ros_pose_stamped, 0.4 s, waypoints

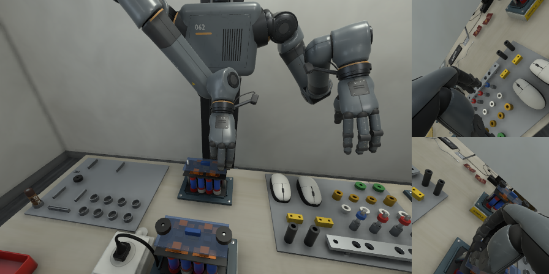R 475 43 858, 0 0 -100, 100 -3 0, 17, tips 17 29 123, 25 61 125, 6 64 124, -14 43 56. L 438 347 945, -13 26 -96, -98 11 16, 96, tips 17 13 122, 29 -106 123, 6 -107 125, -18 -107 121. Base. Camera 885 39 1190, -85 -10 -52, -11 99 -2
right_pose: {position: {x: 0.4747, y: 0.0430, z: 0.8579}, orientation: {x: 0.716, y: 0.698, z: 0.002, w: 0.002}}
right_gripper: {position: 0.0172}
right_thumb: {thumb_x: 0.0171, thumb_y: 0.0289, thumb_z: 0.1232}
right_index: {index_x: 0.0248, index_y: 0.0608, index_z: 0.1245}
right_middle: {middle_x: 0.0056, middle_y: 0.0643, middle_z: 0.1243}
right_ring: {ring_x: -0.0136, ring_y: 0.0429, ring_z: 0.0564}
left_pose: {position: {x: 0.4380, y: 0.3466, z: 0.9452}, orientation: {x: -0.653, y: 0.742, z: 0.143, w: 0.041}}
left_gripper: {position: 0.0960}
left_thumb: {thumb_x: 0.0169, thumb_y: 0.0127, thumb_z: 0.1220}
left_index: {index_x: 0.0291, index_y: -0.1060, index_z: 0.1235}
left_middle: {middle_x: 0.0056, middle_y: -0.1069, middle_z: 0.1246}
left_ring: {ring_x: -0.0180, ring_y: -0.1070, ring_z: 0.1210}
base: {forward: 0.0000, left: 0.0000, turn_left: 0.000}

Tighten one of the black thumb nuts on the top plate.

right_pose: {position: {x: 0.4748, y: 0.0428, z: 0.8578}, orientation: {x: 0.717, y: 0.697, z: 0.001, w: 0.001}}
right_gripper: {position: 0.0182}
right_thumb: {thumb_x: 0.0170, thumb_y: 0.0278, thumb_z: 0.1232}
right_index: {index_x: 0.0247, index_y: 0.0618, index_z: 0.1245}
right_middle: {middle_x: 0.0056, middle_y: 0.0654, middle_z: 0.1243}
right_ring: {ring_x: -0.0135, ring_y: 0.0430, ring_z: 0.0563}
left_pose: {position: {x: 0.4378, y: 0.3460, z: 0.9456}, orientation: {x: -0.653, y: 0.742, z: 0.143, w: 0.041}}
